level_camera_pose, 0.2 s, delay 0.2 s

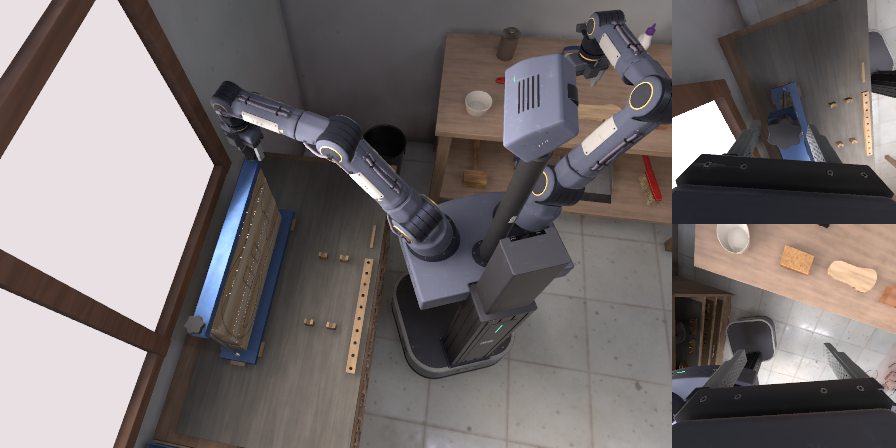R 619 1117 995, 0 100 0, 98 0 21, 110. L -356 1094 808, 0 100 0, 84 0 -55, 66. Base. Camera 1517, -8 89 45, 100 9 0
R655779499500600500598500521110 L411773452500600500584500445066 B500500500

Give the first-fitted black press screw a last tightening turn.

L421761450500600500584500445066
